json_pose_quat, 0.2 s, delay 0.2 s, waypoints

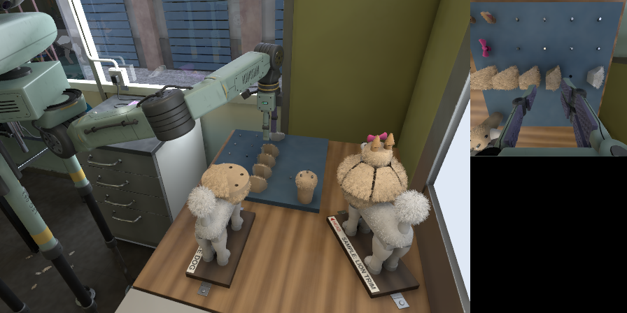R 799 99 127, -1 -1 -100, 38 93 -1, 45. Base. Camera 664 -747 631, 2 82 -57, 100 -7 -7
{"arm": {"position": [0.799, 0.099, 0.127], "rotation": [0.002, -0.192, -0.981, 0.003], "gripper": 0.045}, "base": [0.000, 0.000, 0.000]}

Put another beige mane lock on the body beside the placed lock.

{"arm": {"position": [0.804, 0.108, 0.115], "rotation": [0.003, -0.197, -0.980, 0.001]}, "base": [0.001, 0.000, 0.000]}
